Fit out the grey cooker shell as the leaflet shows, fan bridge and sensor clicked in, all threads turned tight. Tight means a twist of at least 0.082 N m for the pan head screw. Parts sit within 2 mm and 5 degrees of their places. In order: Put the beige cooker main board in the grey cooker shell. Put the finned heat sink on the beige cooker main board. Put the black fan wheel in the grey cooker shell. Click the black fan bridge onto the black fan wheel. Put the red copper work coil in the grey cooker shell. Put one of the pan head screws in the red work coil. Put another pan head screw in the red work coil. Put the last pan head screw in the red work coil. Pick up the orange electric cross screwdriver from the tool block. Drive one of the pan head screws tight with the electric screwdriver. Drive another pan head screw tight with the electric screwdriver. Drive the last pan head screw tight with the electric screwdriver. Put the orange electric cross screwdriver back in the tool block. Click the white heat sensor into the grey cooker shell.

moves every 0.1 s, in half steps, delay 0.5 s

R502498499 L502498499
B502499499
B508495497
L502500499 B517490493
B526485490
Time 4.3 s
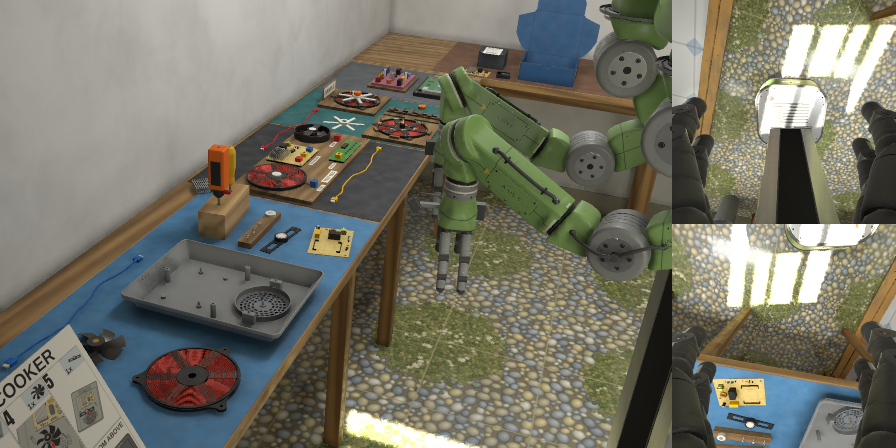C528 R565682629500600500489500401126t518426647i518574647m482574647r482426647e635646611 L559682555500600500512500599126t518574647i518426647m482426647r482574647e620647517

B533481487
B540477484
B546473481
B551470479
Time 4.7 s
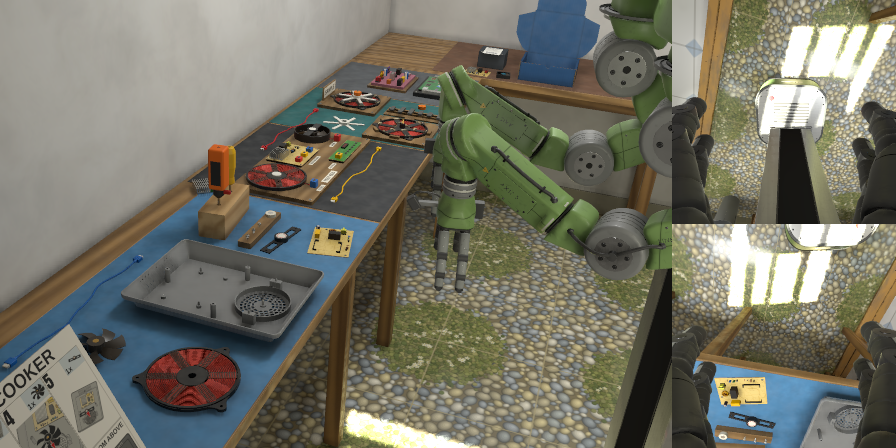C528 R564681631500600500488500401126t518426647i518574647m482574647r482426647e632646613 L557681557500600501513499599126t518574647i518426647m482426647r482574647e616646520

B554468478
B556467477
B557465477
B558465477
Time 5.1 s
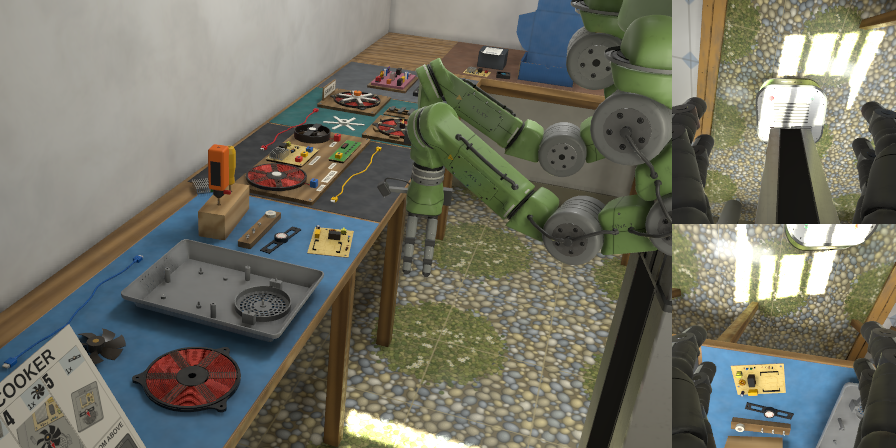C528 R551682647500600500483500401126t518426647i518574647m482574647r482426647e620646626 L540682574500600500518500598126t518574647i518426647m482426647r482574647e599646533

B557466477
B554468477
B550471479
B545474482
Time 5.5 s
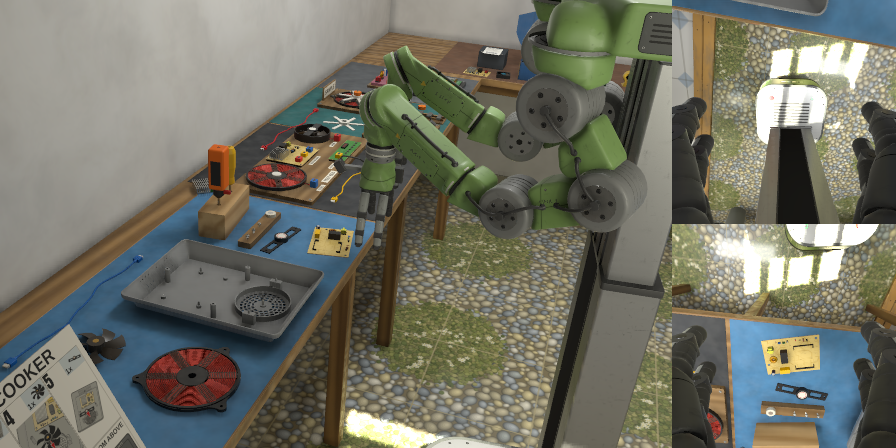C528 R536682672500600500476500403126t518426647i518574647m482574647r482426647e602646645 L520682599500600500524500597126t518574647i518426647m482426647r482574647e576646555

B539477484
B533480487
B525485490
B517490493
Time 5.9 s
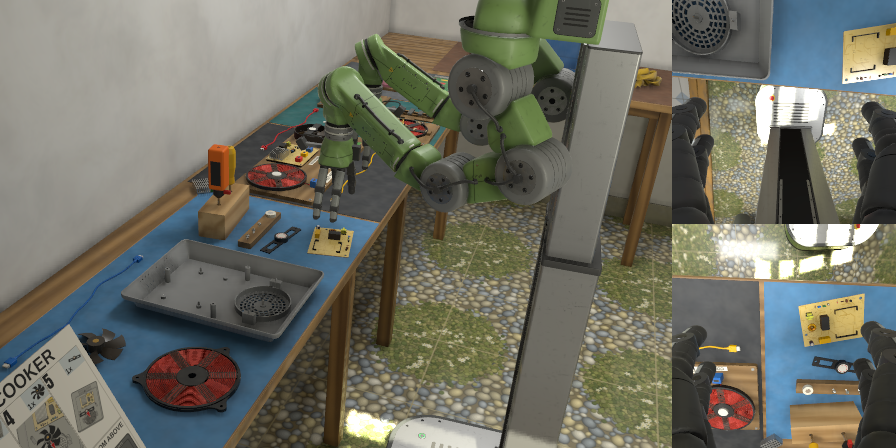C528 R522682697500600500470500405126t518426647i518574647m482574647r482426647e587646666 L501682626501600500531500595126t518574647i518426647m482426647r482574647e554646577

B509495496
hold
hold
hold
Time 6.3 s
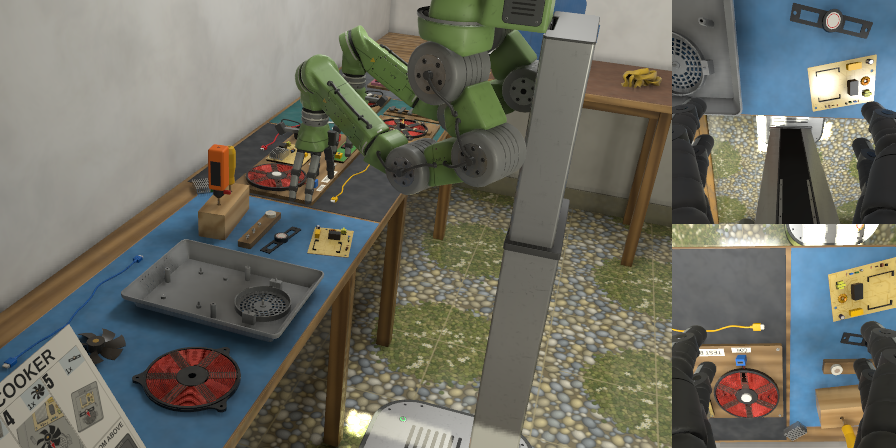C528 R514682713500600500466500406126t518426647i518574647m482574647r482426647e578646679 L490682643500600500535500594126t518574647i518426647m482426647r482574647e542646591

hold
hold
hold
hold
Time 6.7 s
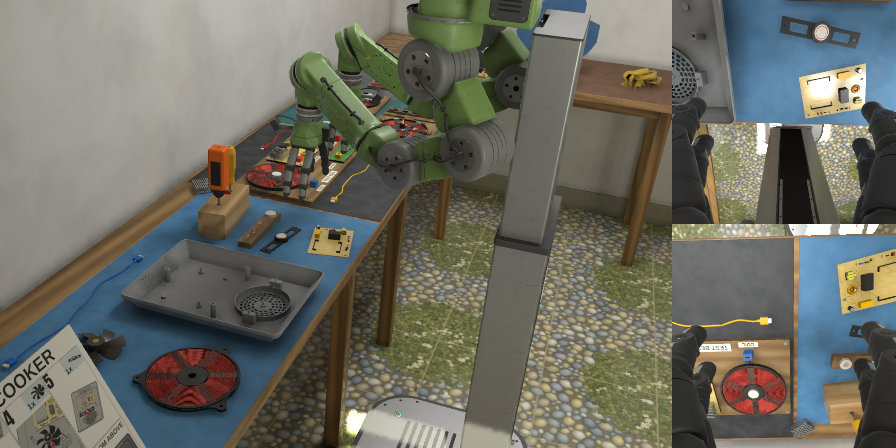C528 R513682715500600500465500406126t518426647i518574647m482574647r482426647e577646681 L489682645500600500535500594126t518574647i518426647m482426647r482574647e540646593

hold
hold
R483512507t500503500i500497500m500497500r500503500 L506504503500490500500t500497500i500504500m500504500r500496500
R460528519t500509500i500491500m500491500r500509500 L509512513500478500500t500491500i500509500m500509500r500491500
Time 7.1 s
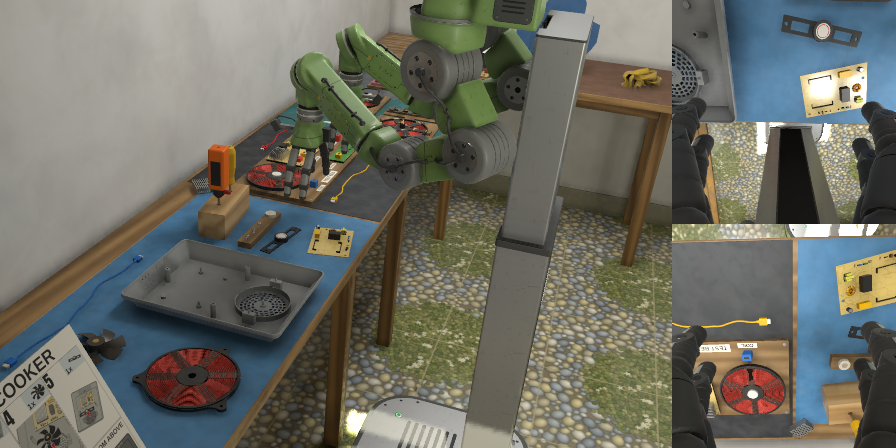C528 R513682715500600500465500406126t518426647i518574647m482574647r482426647e576646681 L489682645500600500535500594126t518574647i518426647m482426647r482574647e540646594

R438542533500498500500t500512500i500488500m500488500r500512500 L510518522500468500500t500488500i500512500m500512500r500488500
R432548543t500510500i500489500m500489500r500511500e441516534 L512524527500458500500t500489500i500511500m500511500r500489500
R462544568501498502500t500508500i500489500m500489500r500511500e461504533 L515528533500450500500t500492500i500504500m500504500r500496500e499516510
R504534591502496504500t500506500i500489500m500489500r500511500e486500517 L521530534500444500500i500504500m500504500r500496500e499514510
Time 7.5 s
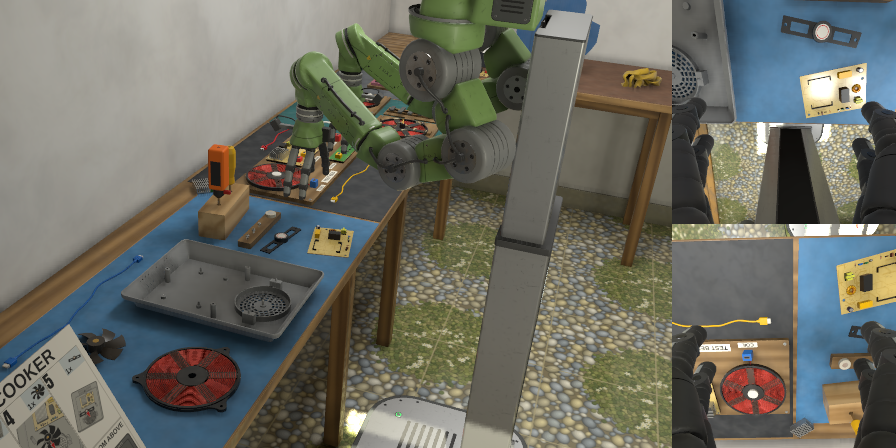C528 R512683715500600500465500406126t518427647i518573647m482573647r482427647e575647682 L490682645500600500533500595126t518573647i518427647m482427647r482573647e540647594

R543520602t500505500i500489500m500489500r500511500 L525528534501440502500t500494502i500519501m500519501r500481501
R568512602501498502500t500506500i500489500m500489500r500511500e509506529 L526530536501440502500t500505500i500501500m500501500r500499500e499514512
R577508604t500507500i500496500m500496500r500504500 L524530537502440499500t500501499i500499499m500499499r500501499e499504512
R577506604503498501500t500508500i500496500m500496500r500504500 L522532536502440499500
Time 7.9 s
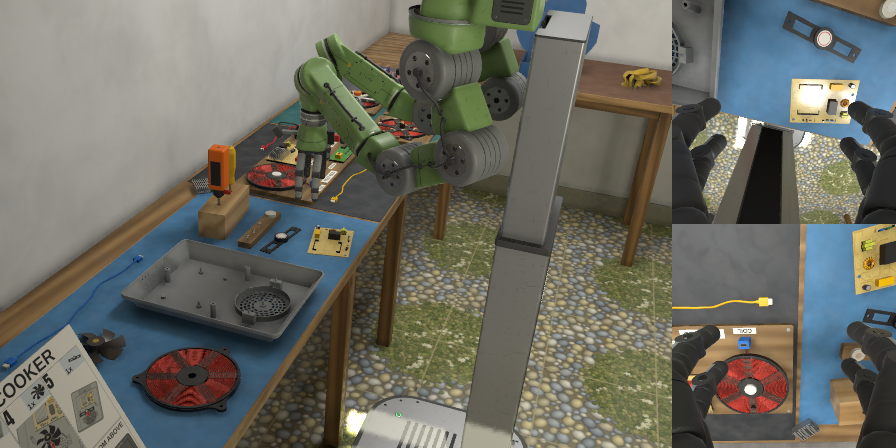C528 R500693726501600499467500406103t518440647i518559647m482559647r482441647e564651688 L492687651501600500503500600104t518560647i518440647m482440647r482560647e539651596

R574506603502496499500t500508500i500497500m500497500r500503500 L519534535501440502500
R574506603t500502500i500491499m500491499r500509499 L520532537501440502500
R576508602502498499500t500518498i500466493m500466493r500533493 L520532537502440499500i500499500m500499500r500501500
R575506601503498501500t500501500i500500499m500500499r500500499 L521530534502440499500
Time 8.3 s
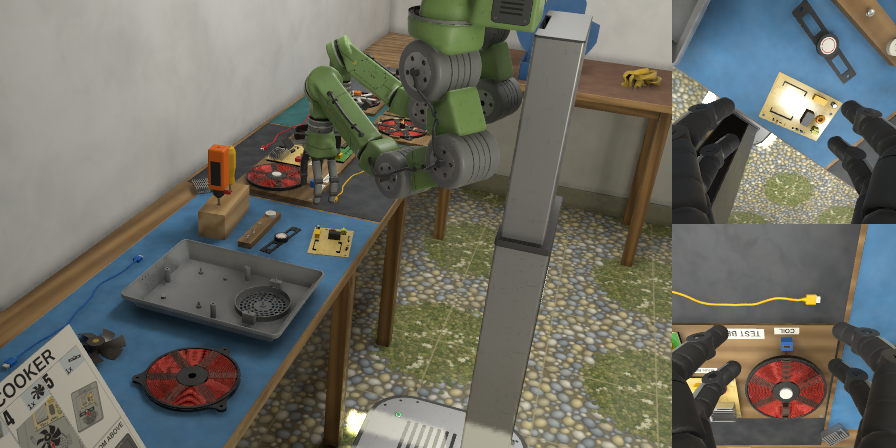C528 R512696748500600499468499405084t518447647i518547647m482547647r482453647e565651695 L497694659500600500460500592099t518560647i518445647m482445647r482555647e539654599

R569504590503498501500t500500499i500508501m500508501r500493501 L522530533500440500500
R560504577t500493500 L522530533500442500500
R543506554r500492501 L519528531503448501500e501510518
R527508533502498499500 L514526526503456501500
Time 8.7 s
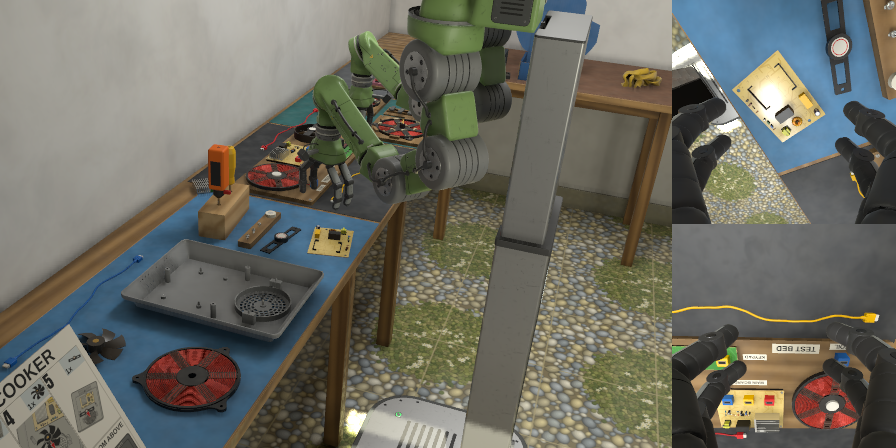C528 R527698770500600499470499404064t518456647i518536646m482536646r482464646e566649705 L501701667500600500424500565100t518558646i518443646m482443646r482557646e538660603

R514504513 L510526515502468499500
R505500502 L506524506500482500500
L504514500500492500500
L502504499
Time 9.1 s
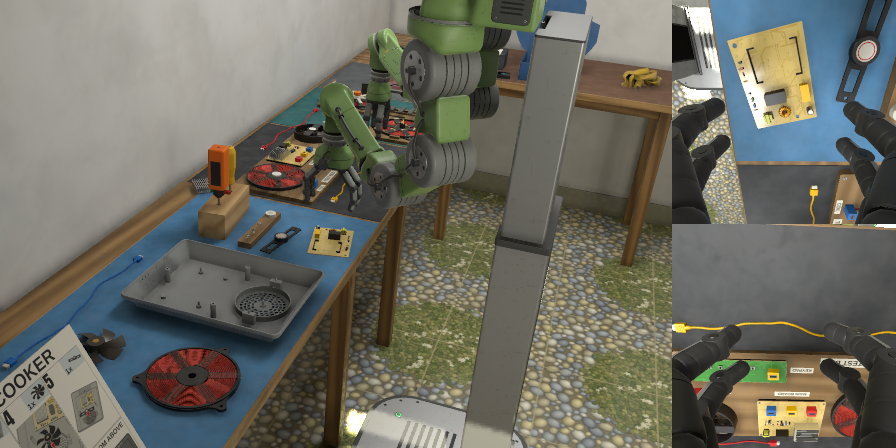C528 R540700787499600499471499404071t518456646i518543647m482543647r482457647e567648716 L505708675500600500404500529100t518558646i518442646m482442646r482558646e537664608

R501498497
hold
hold
hold
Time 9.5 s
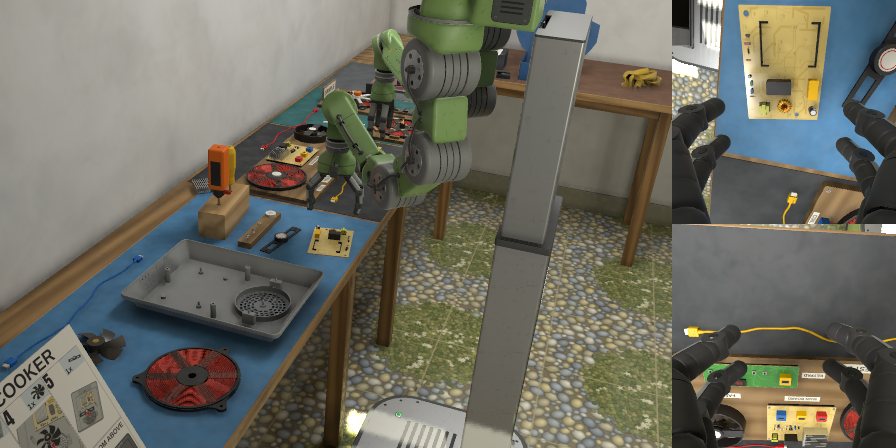C528 R541701789500600499472499404072t518456646i518544647m482544647r482457647e568647718 L507713678500600499401500513100t518558646i518442646m482442646r482558646e537666609

R502496495 L503498496
L502498495
hold
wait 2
L500520500
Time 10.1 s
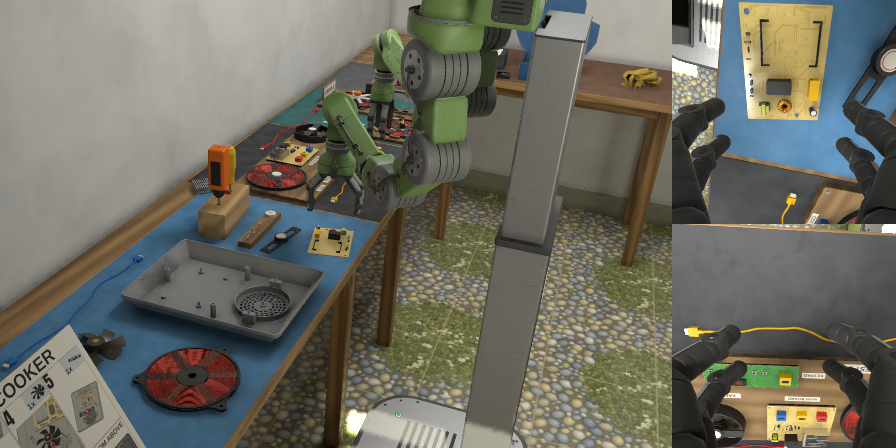C528 R541701789500600500472499404072t518456646i518544647m482544647r482457647e568648717 L507713678500600500401500513100t518558646i518442646m482442646r482558646e537666609

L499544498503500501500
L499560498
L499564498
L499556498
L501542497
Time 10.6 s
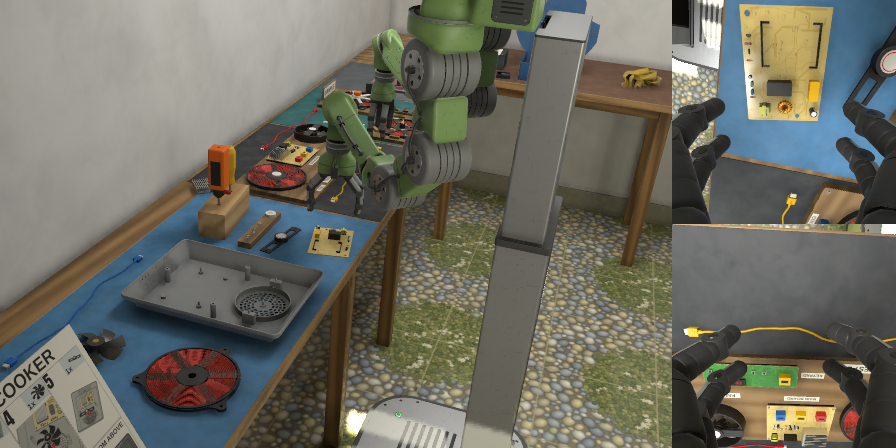C528 R541701789500600500472499404072t518456646i518544647m482544647r482457647e568648717 L507713678500600500401500513100t518558646i518442646m482442646r482558646e537667609

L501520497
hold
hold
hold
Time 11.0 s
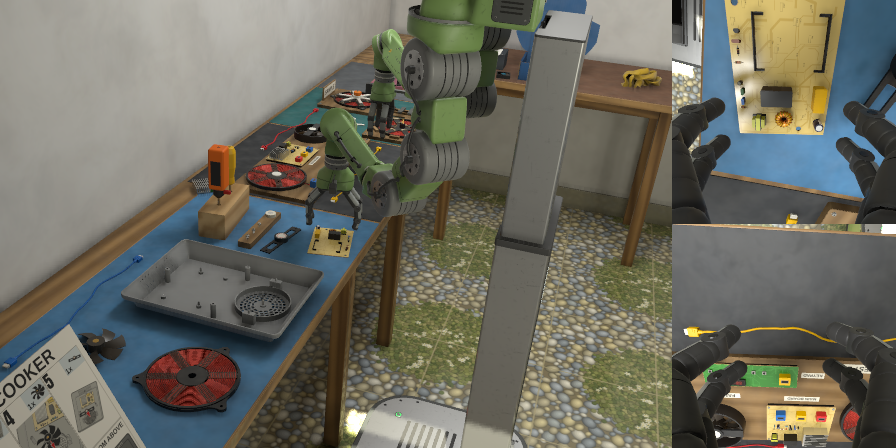C528 R541701789500600500472500404072t518456646i518544647m482544647r482457647e568648717 L506726678500600500401500513100t518558646i518442646m482442646r482558646e538671608

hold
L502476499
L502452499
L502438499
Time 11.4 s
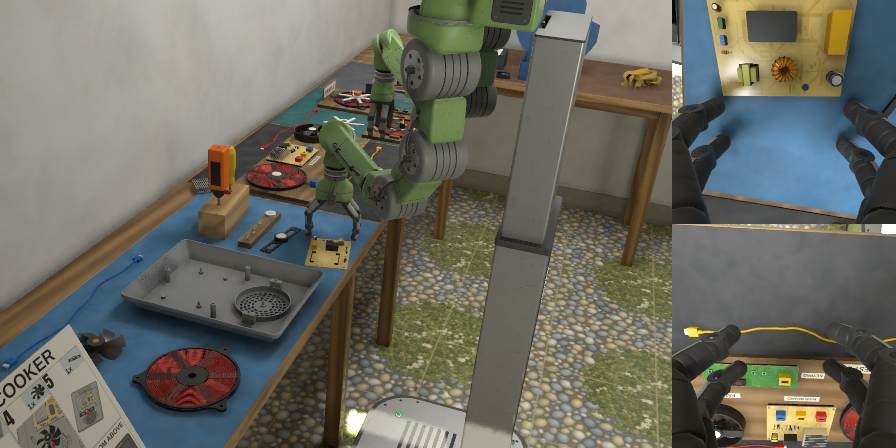C528 R541701789500600500472499404072t518456646i518544647m482544647r482457647e568648717 L506731678500600500401500513100t518558646i518442646m482442646r482558646e538671607

L501438497
L501444497
L501456497
L501476497
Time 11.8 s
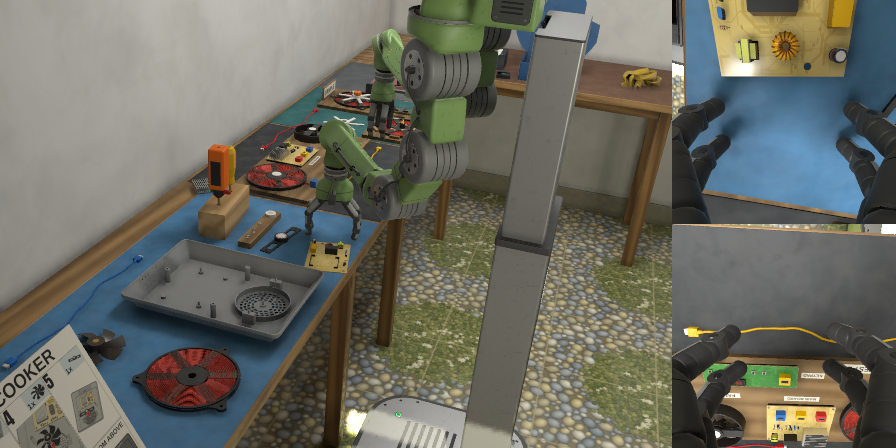C528 R541701789500600499472499404072t518456646i518544647m482544647r482457647e568648717 L506727678500600501401500513100t518558646i518442646m482442646r482558646e538670607

L501490497
hold
hold
L499496473
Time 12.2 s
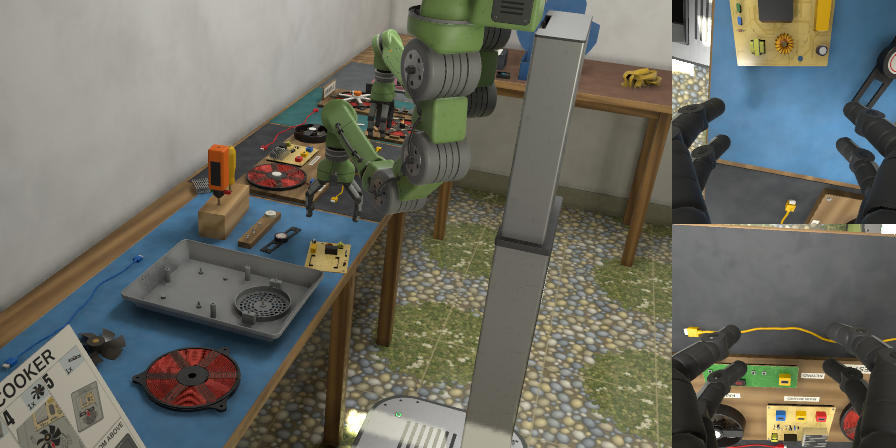C528 R541701789500600499472499404072t518456646i518544647m482544647r482457647e568648717 L506715678500600501401500513100t518558646i518442646m482442646r482558646e538667608

L494494446500498500500
L491492423
L491492416497498499500
L494502435497498499500
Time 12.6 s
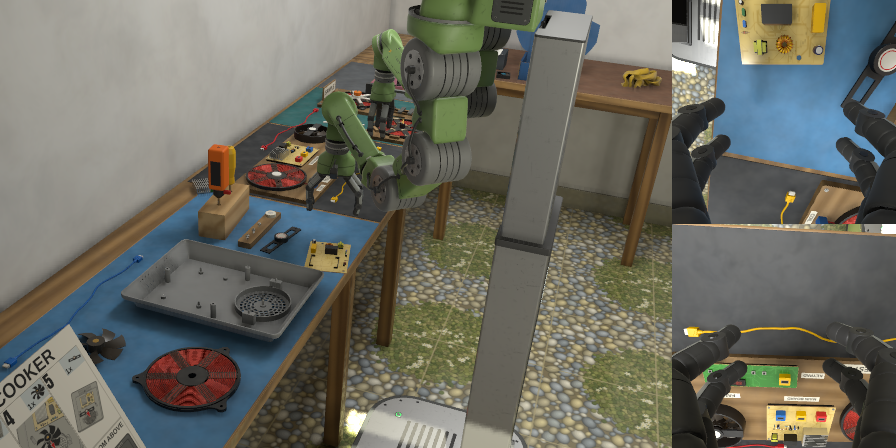C528 R541701789500600499472499404072t518456646i518544647m482544647r482457647e568648717 L506713678500600501401500513100t518558646i518442646m482442646r482558646e538667609

L497512461
L499510482
hold
hold
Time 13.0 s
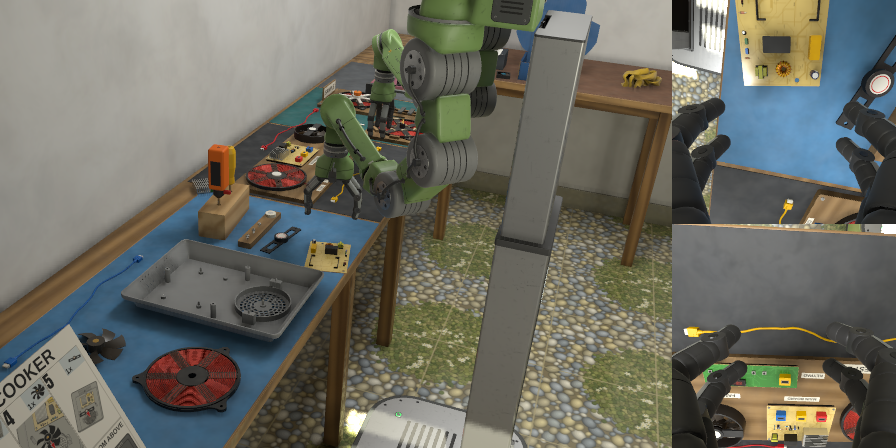C528 R541701789500600499472499404072t518456646i518544647m482544647r482457647e568648717 L505712666500600501401500512100t518558646i518442646m482442646r482558646e541668598

L501500497
L501504497
L501522497
L501542497
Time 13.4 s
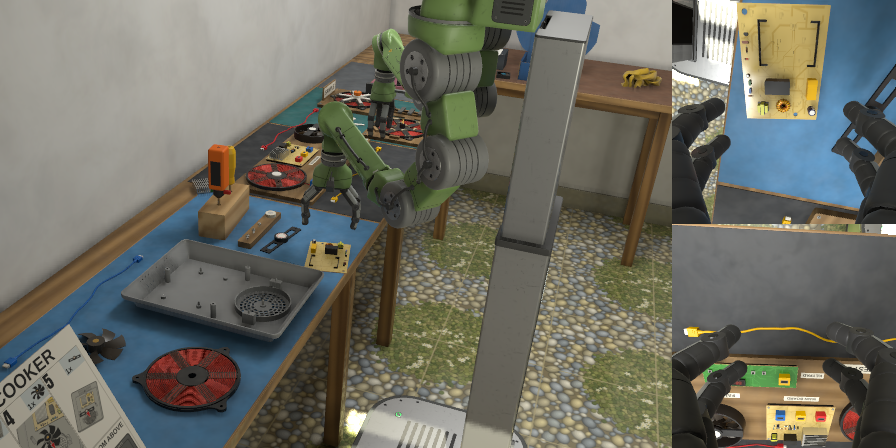C528 R541701789500600499472499404072t518456646i518544647m482544647r482457647e568648717 L504713659500600500401500511100t518558646i518442646m482442646r482558646e542668594

L502558499
L502564499503498501500
L501556497
L501540497
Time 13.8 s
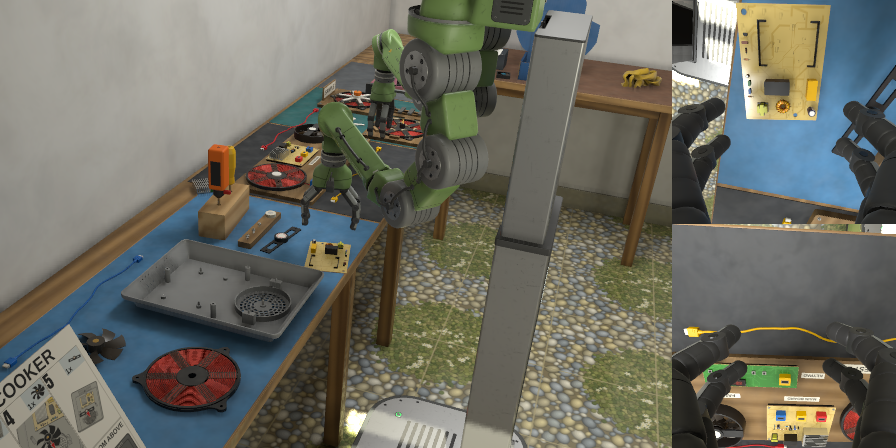C528 R541701789500600500472499404072t518456646i518544647m482544647r482457647e568648717 L504714659500600500401500511100t518558646i518442646m482442646r482558646e543669594

L503520496
hold
L501500497
hold
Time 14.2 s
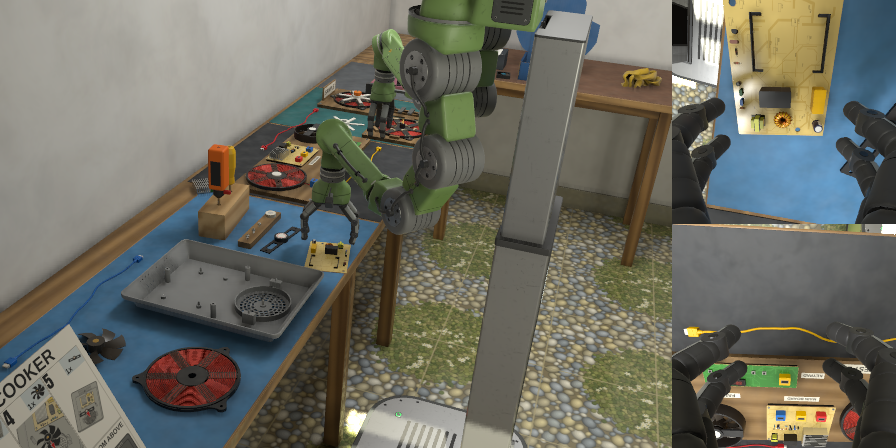C528 R541701789500600500472499404072t518456646i518544647m482544647r482457647e568648717 L504727659500600500401500510100t518558646i518442646m482442646r482558646e543673593

Lt500496500i500503500m500503500r500497500
Lt500491500i500509500m500509500r500491500
Lt500488500i500513500m500513500r500487500
Li500513500m500513500r500487500
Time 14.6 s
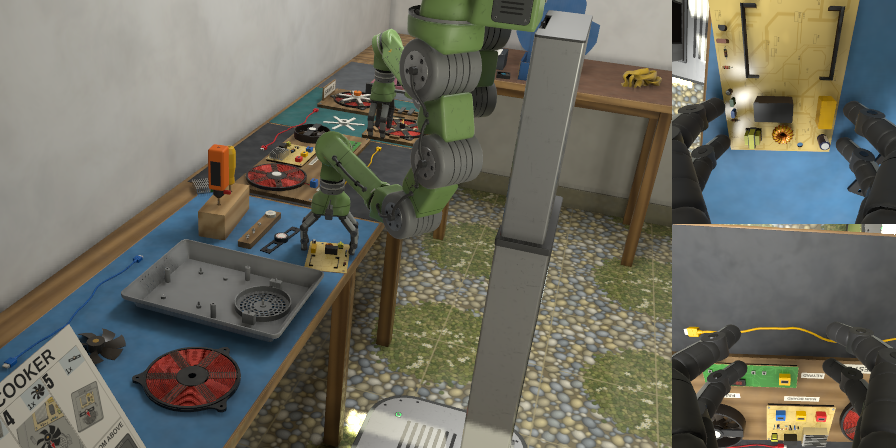C528 R541701789500600500472499404072t518456646i518544647m482544647r482457647e568648717 L504731659500600500401500510100t518558646i518442646m482442646r482558646e544674592

Lt500494500i500500501m500513500r500494500
Lt500503501i500506501m500506501r500493501
Lt500497501i500515500m500515500r500485500
Lt500491501i500524499m500523499r500477499
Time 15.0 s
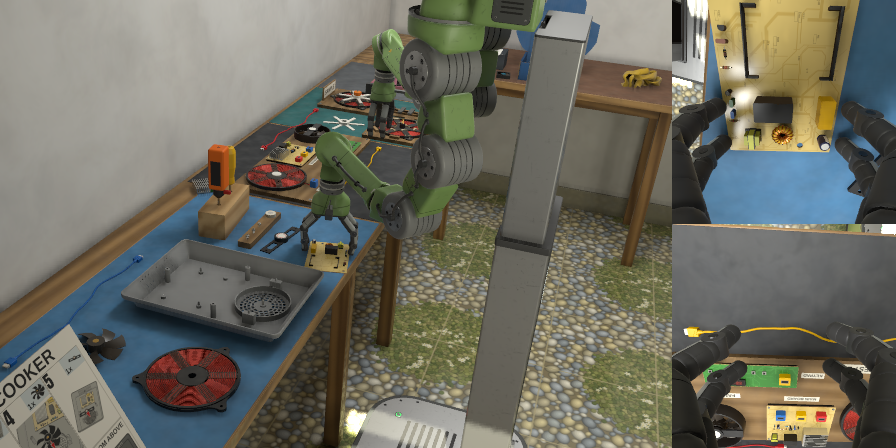C528 R541701789500600500472499404072t518456646i518544647m482544647r482457647e568648717 L504731659500600500401500510090t518552646i518446646m482446646r482553646e544674592

Lt500488500r500475498
Li500521498
Lm500522498
hold
hold
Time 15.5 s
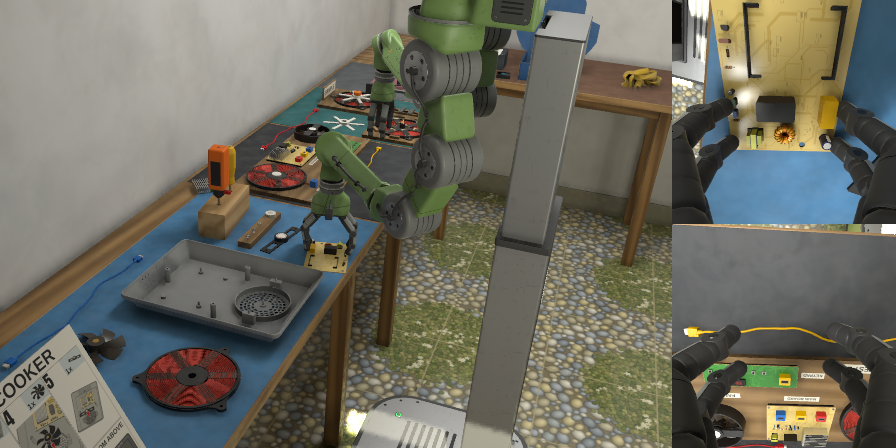C528 R541701789500600500472499404072t518456646i518544647m482544647r482457647e568648717 L504731659500600500401500510083t518550647i518451647m482451647r482551646e544674593

hold
L502498499
L502486499
L501468497
L501450497
L501440497
L500434500
L502436499
L502448499
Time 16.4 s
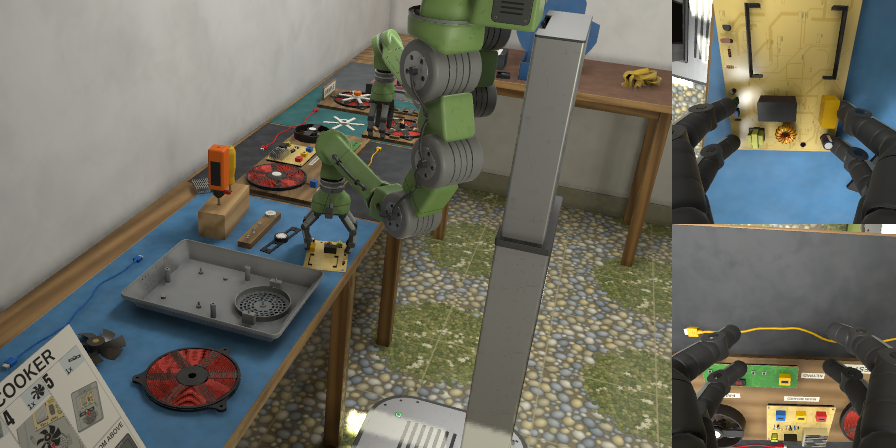C528 R541701789500600499472499404072t518456646i518544647m482544647r482457647e568648717 L504728659500600501401500510083t519550647i518451647m482451647r482551646e544673593

L501462497
L501480497
hold
L501498497
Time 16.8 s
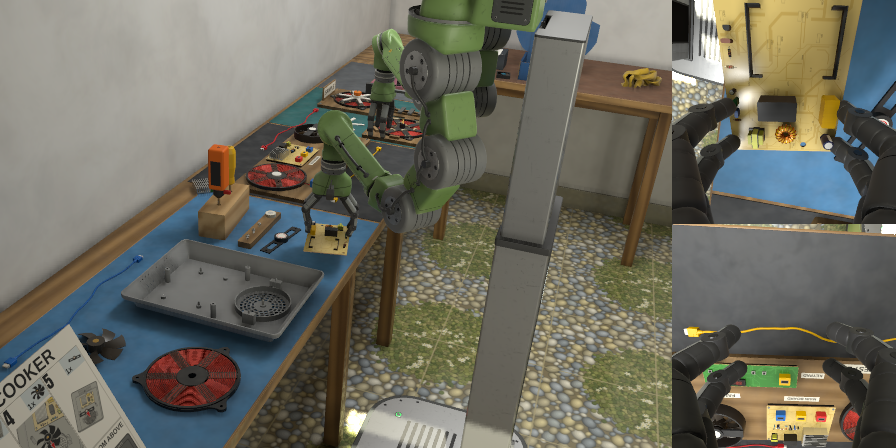C528 R541701789500600499472499404072t518456646i518544647m482544647r482457647e568648717 L504714659500600501401500510083t519550647i518451647m482451647r482551646e543670594

hold
L497500495
L480500484498502501500
L459502470498504501500
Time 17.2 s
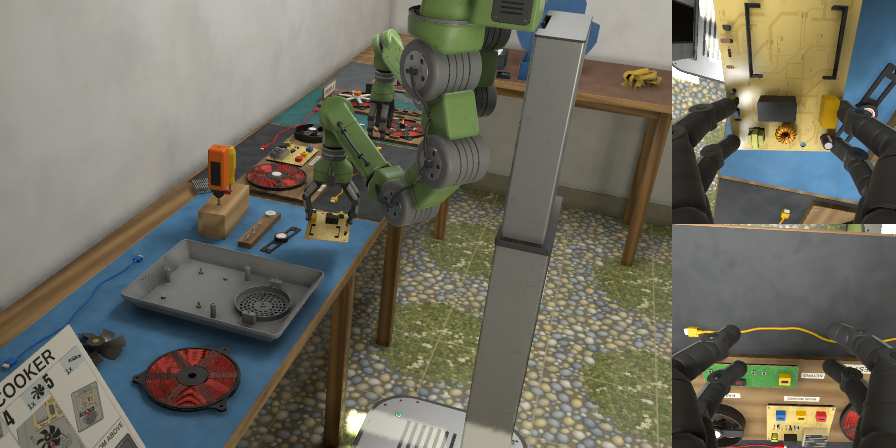C528 R541701789500600500472499404072t518456646i518544647m482544647r482457647e568648717 L504709659500600501401500510083t519550647i518451647m482451647r482551646e542668595

L435504455500506500500
L417504443500508500500
L403504434498510501500
L397506431498512501500
L394504430498512501500
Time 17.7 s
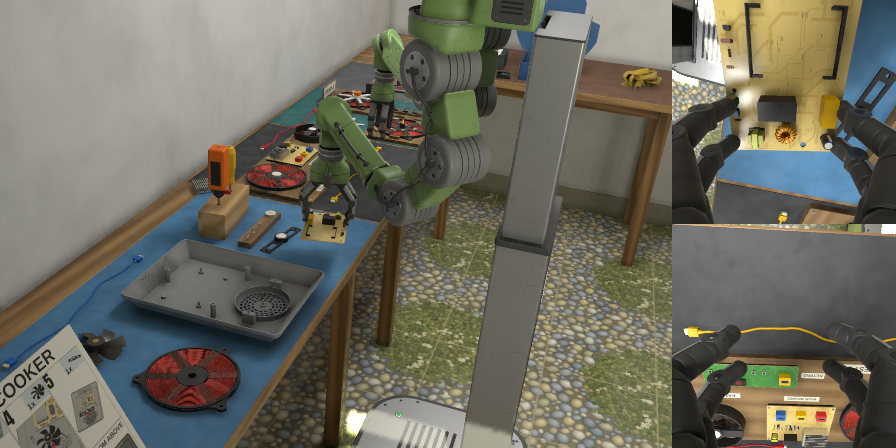C528 R541701789500600499472499404072t518456646i518544647m482544647r482457647e568648717 L499710656500600500401500512083t519550647i518451647m482451647r482551646e542667594

L393504428499510503500
L393504428499510503500
L393504428499510503500
L396504429498510501500
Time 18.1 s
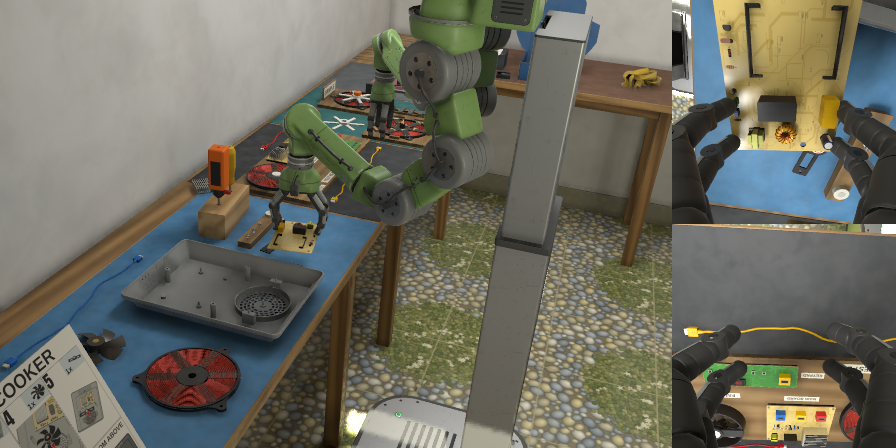C528 R541701789500600500472499404072t518456646i518544647m482544647r482457647e568648717 L479711643501600500402501519083t519550647i518451647m482451647r482551646e537666595

L397504431496510502500
L404504436497510504500
L421506447499508503500
L451516465
